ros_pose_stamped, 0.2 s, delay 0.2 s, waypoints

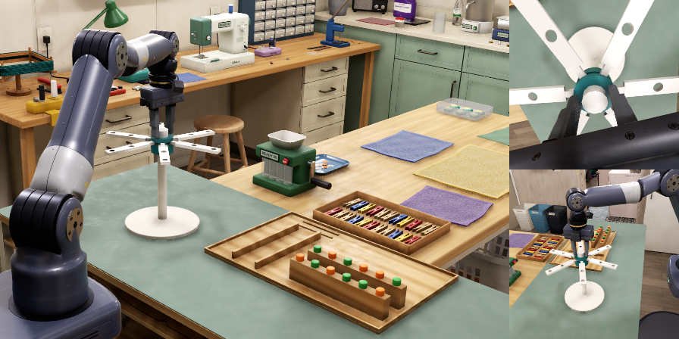R 581 255 264, 0 0 -100, -100 -5 0, 41. Base. Camera -689 -1161 869, 71 61 -35, 66 -75 4
pose: {position: {x: 0.5815, y: 0.2546, z: 0.2639}, orientation: {x: 0.724, y: -0.690, z: -0.001, w: 0.001}}
gripper: {position: 0.0406}
base: {forward: 0.0000, left: 0.0000, turn_left: 0.000}

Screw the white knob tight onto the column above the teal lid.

pose: {position: {x: 0.5813, y: 0.2549, z: 0.2644}, orientation: {x: 0.957, y: -0.289, z: -0.001, w: 0.003}}
base: {forward: 0.0000, left: -0.0001, turn_left: 0.000}
